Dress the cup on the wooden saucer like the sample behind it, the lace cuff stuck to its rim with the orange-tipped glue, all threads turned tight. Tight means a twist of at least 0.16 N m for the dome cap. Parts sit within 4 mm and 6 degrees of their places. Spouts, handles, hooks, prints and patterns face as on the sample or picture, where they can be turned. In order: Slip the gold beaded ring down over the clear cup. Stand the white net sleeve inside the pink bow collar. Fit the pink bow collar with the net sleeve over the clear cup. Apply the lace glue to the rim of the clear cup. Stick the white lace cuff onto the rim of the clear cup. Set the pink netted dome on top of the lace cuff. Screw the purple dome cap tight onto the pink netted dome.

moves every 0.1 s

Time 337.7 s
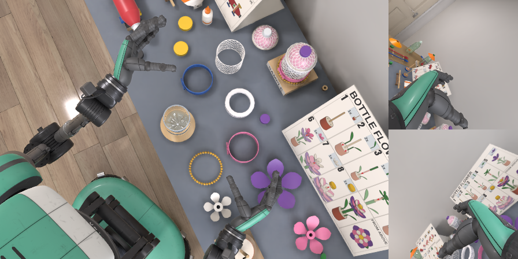C578 R534771276492491599600497508096t515488623i521606624m504606625r487607622l472604602e464808164 L481728348597490520520501402096t515512623i521394624m504394625r487393622l472396602e394804305

hold
Lt500501499i500498499
Lt500508497i500491496m500495498r500498499
Lt499515492i500484491m500490494r500492495l499495497
Lt501520487i500479485m500482487r500485490l499489492
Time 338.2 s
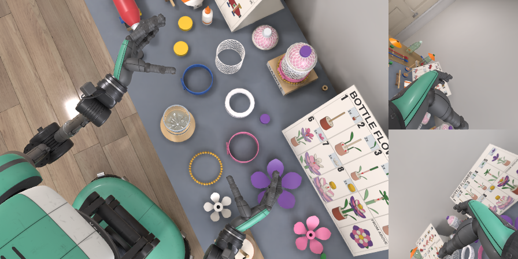C578 R534771276492491599600498508096t515488623i521606624m504606625r487607622l472604602e464808164 L481728348597490520520501402096t515520620i521388622m504389623r487390620l472394601e394804305

Lt501516487i500484488m500482486r500483488l498483485
Lt500510491i500490490l499487488
Lm500493495r500492494
Lt499501498i500498497m500497498r500494495l499496495
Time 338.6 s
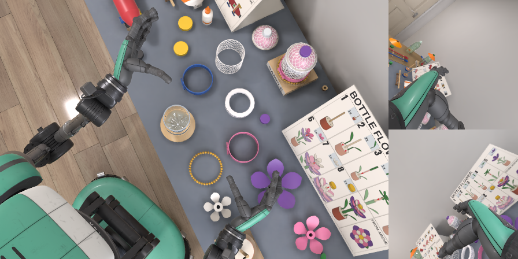C578 R534771276492491599600498508096t515488623i521606624m504606625r487607622l472604602e464808164 L481728348597490520520501402096t515536607i521371608m504371609r487373608l470378587e394804305

Lt500499501i500502501m500500501r500499499l500499499
R500493500498499499500 L502505496500501501500t500493506i500509507m500507506r500508507l502506507
R500482500496498498500 L505513489501502503500t500488510i500512510m500512510r500512510l502511510
R501467500493496497500 L509523481502503506500t500488509i500512509m500513510r500512509
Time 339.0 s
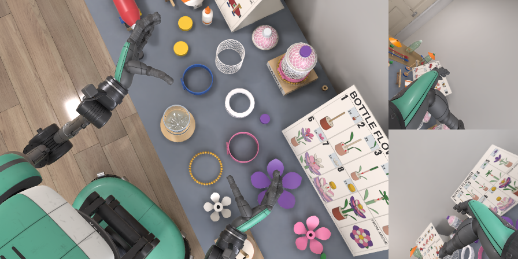C578 R534767276491494599600496509096t515488623i521606624m504606625r487607622l472604602e467808164 L482730346598492519519502402096t515530612i521378614m504376615r487378612l472384593e393805304

R502456501490494497500 L513532474503505508500t500491505i500505504m500506504r500506504l500504503
R505452501489493496500 L515537469503506509500t500495503i500504503m500505503r500503502l500501501e481508487
R510454501488493495500 L516539468503506510500t500502499i500503501m500502500e481507488
R515470500488493495500 L515540468503506510500t500507496i500502501m500502501e482506488
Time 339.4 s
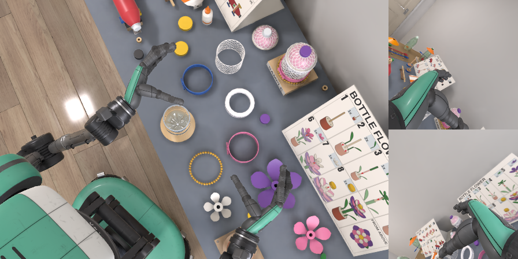C578 R535750276482510598598493518096t515488623i521606624m504606625r487607622l472604602e491803165 L488745334599503512511508401096t515521618i521386619m504385620r487384617l472388596e386809299

R518491499488493495500 L515540467503506510500t500502499r500501500e484505487
R517512499488493495500 L515540466503506510500t500496502e486504488
R513526499488493495500 L514540467503507510500t500491503i500504501m500502500e489503489
R508534500488494495500 L514540467502507510500t500499500i501500500m500500501e490503490
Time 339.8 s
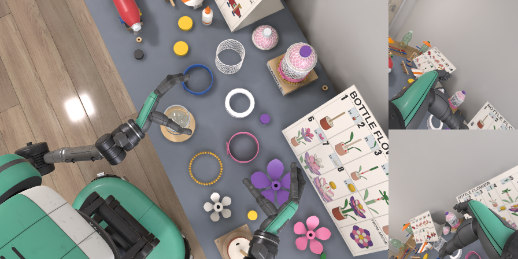C578 R541751276475526593596491528096t515488623i521606624m504606625r487607622l472604602e503792159 L493760321599515505503513401096t515522618i521386619m504385620r487385617l472388596e380811293

R504535501488494495500 L514541467502506510500t500499500i500501500m500500501e493503490
R502534501487493495500 L513540466503506510500t500494502i500503501m500502500e494502490
R501534501487493495500 L513540466503506510500t500500501i500499499m500500499e496502491
R500533501488493495500 L512540467503507510500t500502499i500497499
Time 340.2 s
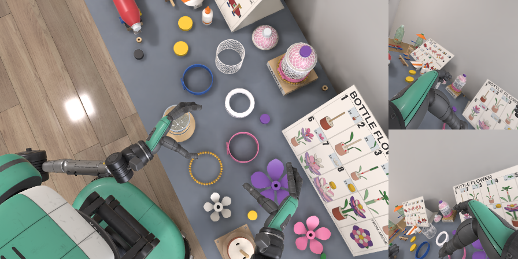C578 R543768276468546583591491540096t515488623i521606624m504606625r487607622l472604602e506786155 L499780305595531496491517402096t515517620i521389620m504387621r487385617l472388596e377812289

R500532501488494495500 L511542469503507510500m500498500
R500528501490495496500 L509543474503506511500t500501499i500499500
R500521501492496497500 L507543480503506510500e497500500
R500514501495497498500 L505541487503506510500e497499506
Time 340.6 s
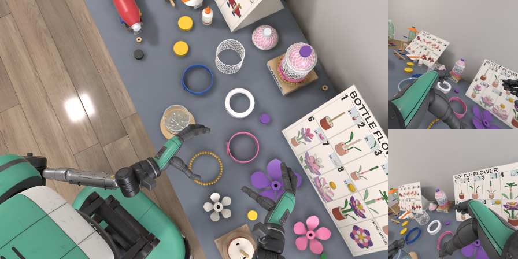C578 R543780276465560572587493548096t515488623i521606624m504606625r487607622l472604602e508783154 L502799293589545489479519404096t515520618i521386619m504385621r487385617l472388596e376813286

L504539493503506510500e497498508
L503536496503506510500e498497509
L502534497502506510500
L501530499502505509500
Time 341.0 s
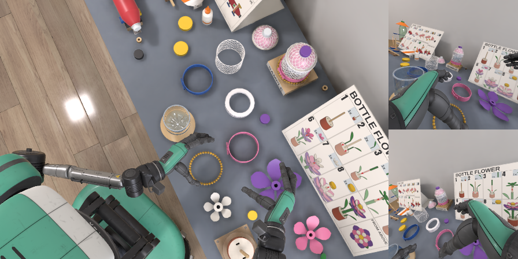C578 R543782276465561571587493550096t515488623i521606624m504606625r487607622l472604602e509782154 L503815291581557484468519407096t515520618i521386619m504385621r487385617l472388596e375812289

L501523500502504507500
L500514500501503504500
hold
hold
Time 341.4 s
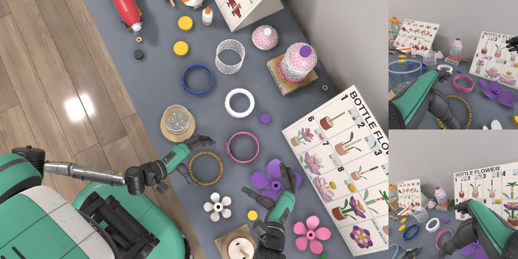C578 R543782276465561571587493550096t515488623i521606624m504606625r487607622l472604602e509782154 L503822291576563482463519409096t515520618i521386619m504385621r487385617l472388596e375811291

hold
hold
L502505500
L505510499501500501500
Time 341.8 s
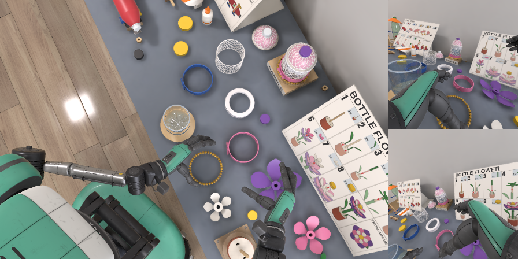C578 R543782276465561571587493550096t515488623i521606624m504606625r487607622l472604602e509782154 L504823291576563482463519409096t515520618i521386619m504385621r487385617l472388596e375811291

L506516498
L506519498e504502496
L503521498e502501496
L502518499e501501496
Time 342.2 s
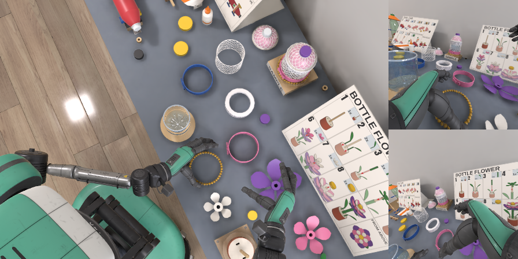C578 R543782276465561571587493550096t515488623i521606624m504606625r487607622l472604602e509782154 L506831290575564483463519409096t515520618i521386619m504385621r487385617l472388596e377812289

L500513500e500501497
L500508500e500501498
Le500500499
hold
hold
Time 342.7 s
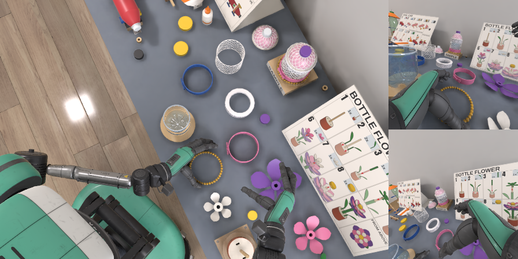C578 R543782276465561571587493550096t515488623i521606624m504606625r487607622l472604602e509782154 L506834290575563482463518409096t519521618i521386619m504385621r487385617l472388596e376812289

Lt495500500
Lt495502500i501501501m500501502r500503503l498503502
Lt496501500i502492496r499509503
Lt496496502l499503502
Lt497489505i501492496m500498501r500509502l501502502
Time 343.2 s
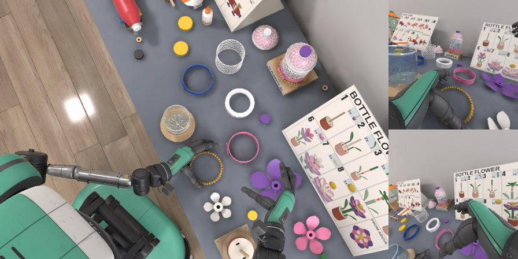C578 R543782276465561571587493550096t515488623i521606624m504606625r487607622l472604602e509782154 L506834290575563482463518409096t519521619i523380617m504386622r487393620l470391598e376812289

Lt497491504i501495497r501509502l501502502
Li501496497m500497500r501508502l501502502
R500500500 Lt496493502i501496497m500497499r500508501l500503502
L500503500501499500500t495492502i500498499m500497499r500508501l500501501
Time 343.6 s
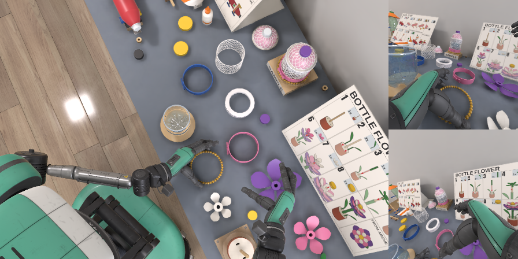C578 R543782276465561571587493550096t515488623i521606624m504606625r487607622l472604602e509782154 L506833290575563482462518409096t520516621i524374613m504382623r488401621l471394601e376812289

L500503500t495491503i500500501m500497500r499509501
Li500500501
Li500498499m500498500r498509501
Lr498509501
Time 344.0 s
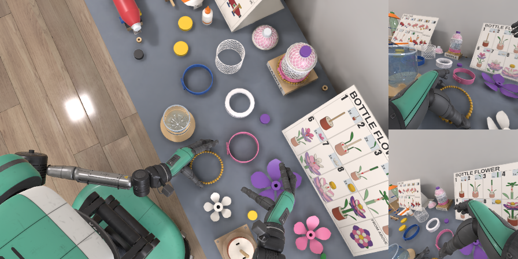C578 R543782276465561571587493550096t515488623i521606624m504606625r487607622l472604602e509782154 L506833290576563482463519409096t520515622i524372612m504379622r488402622l471394601e376812288

hold
L500502501i500498498r500503500
L500498501r500504500
L500491501500500500500i500498498r500505500
L500476501501502500500t496492502r501507501
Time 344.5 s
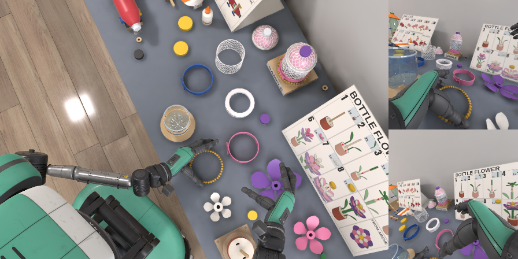C578 R543782276465561571587493550096t515488623i521606624m504606625r487607622l472604602e509782154 L506831290575563482463519409096t517513623i524373613m504378622r487401621l471394601e376812288

L500464501501504500500t497491503r502509501e502495518
L499454502500506500500t497490503e504492525
L498450504500507500500t497489503r502509501e504490528
R500500500499500500500 L494449509500507500500e502487531
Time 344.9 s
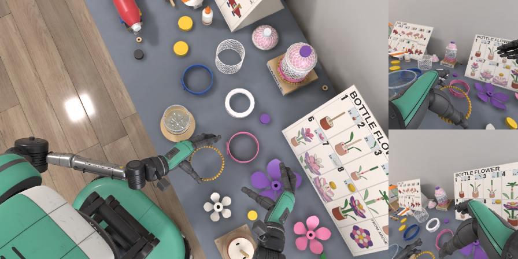C578 R543782276465561571587493550096t515488623i521606624m504606625r487607622l472604602e509782154 L505812291574563476455519413096t517513623i524373613m504378622r488401621l471394601e378809297

L490454516500507500500t497489503
L484462526500508500500
L479472534500508500500
L474484540500508500500
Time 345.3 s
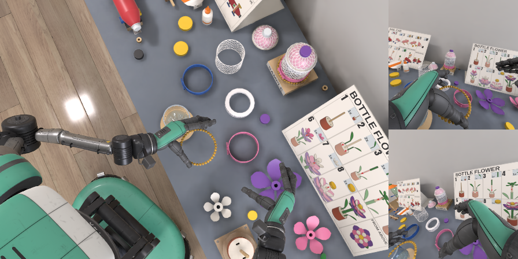C578 R543782276465562570587493550096t515488623i521606624m504606625r487607622l472604602e509782154 L498798302570564468446519418096t516513623i524373613m504378622r488400621l471394601e373801312

L472494543500508500500e459461533
L472500543500508500500e459457529
L474504541499507500500e463457522
L480508533499506500500
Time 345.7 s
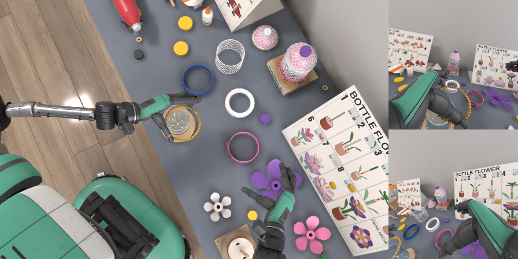C578 R543782276465562570587493550096t515488623i521606624m504606625r487607622l472604602e509782154 L487798319567563461437519424096t516513623i524373613m504378622r488400621l471394601e357784324

L485510524500505500500
L491512514
L496510507500501500500
hold
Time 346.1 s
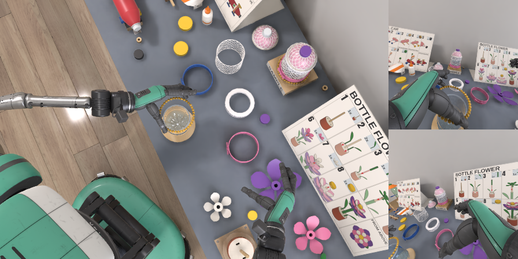C578 R543782276465562570587493550096t515488623i521606624m504606625r487607622l472604602e509782154 L484802325565563458435519427096t516513623i524373613m504378622r488400621l471394601e352777326

hold
hold
L499503499497500500500
L499506498495500500500
L499511498495500499500
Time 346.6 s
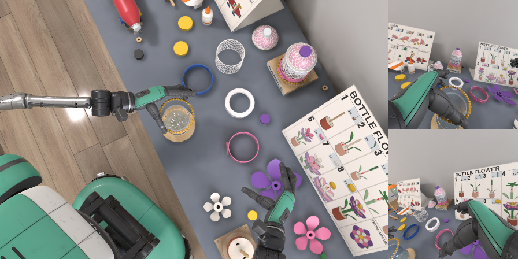C578 R543782276465562570587493550096t515488623i521606624m504606625r487607622l472604602e509782154 L484804324565562456435517426096t516513623i524373613m504378622r488400621l471394601e352777326

L500514497495500499500
L500520498
L500524499498500500500
L500529500
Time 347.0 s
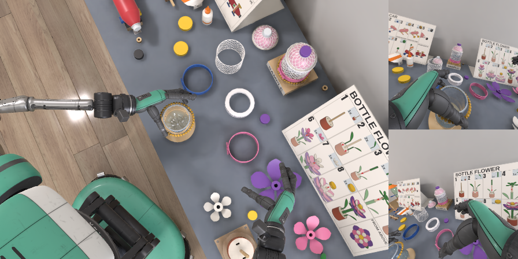C578 R543782276465562570587493550096t515488623i521606624m504606625r487607622l472604602e509782154 L484810323566559453435514426096t516513623i524373613m504378622r488400621l471394601e352780324

L499531500
L499530500
L500528500
L500525500
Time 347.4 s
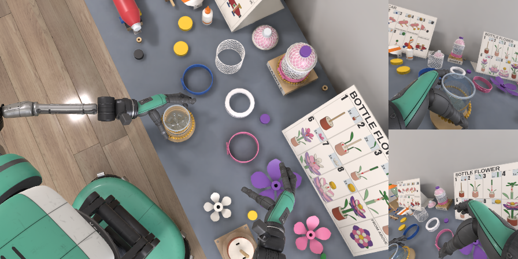C578 R543782276465562570587493550096t515488623i521606624m504606625r487607622l472604602e509782154 L484824323566559453435513426096t516512623i524373613m504378622r488400621l471394601e353784322

L500520500
L500513500
L500507500
L500503501
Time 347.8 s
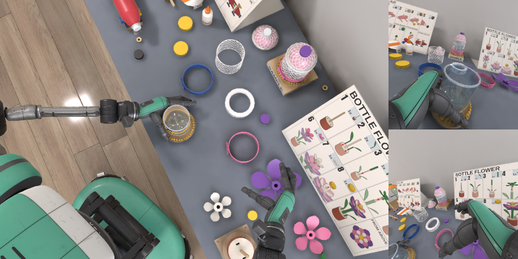C578 R543782276465562570587493550096t515488623i521606624m504606625r487607622l472604602e509782154 L484830323566559453435513425096t516512623i524372613m504378622r488400621l471394601e354787320

L500501500
hold
hold
Lt496506497r500496500
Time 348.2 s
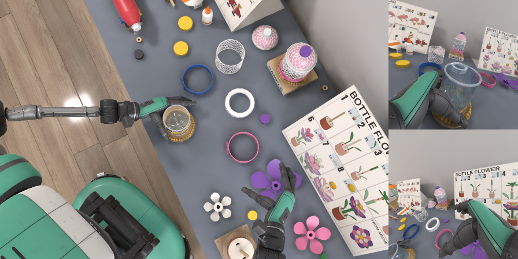C578 R543782276465562570587493550096t515488623i521606624m504606625r487607622l472604602e509782154 L484831323566559453435513425096t516512623i524372612m504378622r488400621l471394601e355787320

Lt495515493r499491498
Lt496518491r499491498
Lt498512494r499491497
Lr500496499
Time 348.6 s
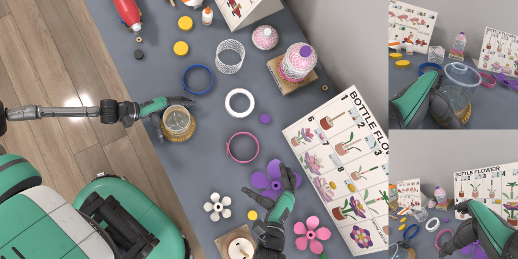C578 R543782276465562570587493550096t515488623i521606624m504606625r487607622l472604602e509782154 L484831323566559453435513425096t512528616i524372612m504378622r487390619l471394601e355787320

Lt499500500r500498500
Lt499500500
Lr500499501
Lt500500499r500499500
Lt500501500r500498500
Lr500497500
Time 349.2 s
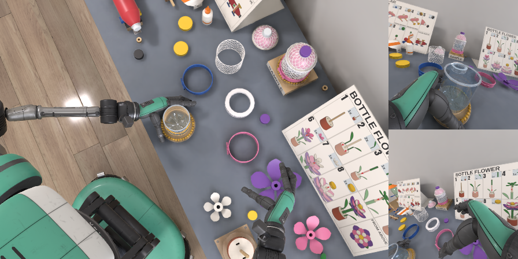C578 R543782276465562570587493550096t515488623i521606624m504606625r487607622l472604602e509782154 L484831323566559453435513425096t511525617i524372612m504378622r487387619l471394601e355787320

Lr500498500
L500499500
L499495501
L497490501
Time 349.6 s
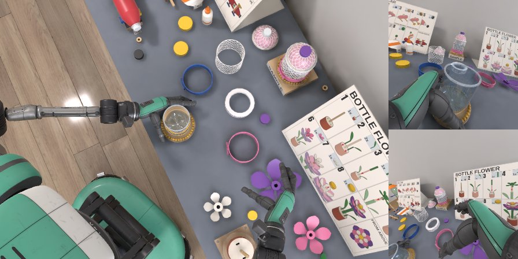C578 R543782276465562570587493550096t515488623i521606624m504606625r487607622l472604602e509782154 L484830324566559453435513425096t511525617i524372612m504378622r487385619l471394601e354786321

L496482502
L495475503
L494466504
L493460505
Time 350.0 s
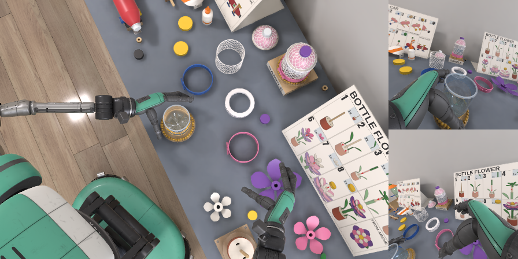C578 R543782276465562570587493550096t515488623i521606624m504606625r487607622l472604602e509782154 L482820325566559453435513425096t511525617i524372612m504378622r487385619l471394601e351781323

L493457505
L494457504e491472512
L495464503
L496473502
